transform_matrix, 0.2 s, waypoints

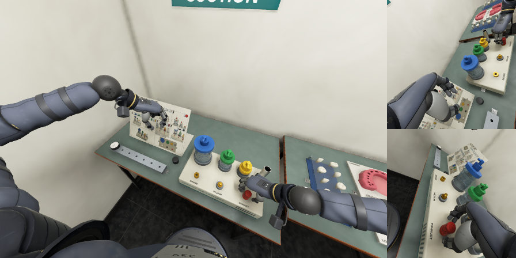R 346 -182 877, 0 1 -100, 65 76 1, 40, tips 15 19 125, 24 74 126, 7 74 126, -10 40 66, -21 39 60. L 479 241 1082, 0 0 -100, -64 76 0, 26, tips 15 -26 124, 24 -67 125, 6 -67 126, -10 -40 66, -21 -39 60. Base. Camera 128 15 1472, 67 13 -73, 19 -98 0
right matrix: -0.763 0.646 0.003 0.346 0.646 0.763 0.005 -0.182 0.001 0.006 -1.000 0.877; gripper: 0.040; thumb: 0.015 0.019 0.125; index: 0.024 0.074 0.126; middle: 0.007 0.074 0.126; ring: -0.010 0.040 0.066; little: -0.021 0.039 0.060
left matrix: -0.765 -0.645 0.003 0.479 -0.645 0.765 0.000 0.241 -0.003 -0.002 -1.000 1.082; gripper: 0.026; thumb: 0.015 -0.026 0.124; index: 0.024 -0.067 0.125; middle: 0.006 -0.067 0.126; ring: -0.010 -0.040 0.066; little: -0.021 -0.039 0.060
base: 0.000 0.000 0.000

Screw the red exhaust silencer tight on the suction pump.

right matrix: -0.761 0.649 0.002 0.346 0.649 0.761 0.005 -0.182 0.001 0.005 -1.000 0.877; gripper: 0.024; thumb: 0.015 0.029 0.125; index: 0.023 0.067 0.126; middle: 0.007 0.064 0.126; ring: -0.010 0.040 0.065
left matrix: -0.761 -0.649 0.003 0.480 -0.649 0.761 0.003 0.241 -0.004 0.000 -1.000 1.082; thumb: 0.015 -0.026 0.125; little: -0.021 -0.039 0.059
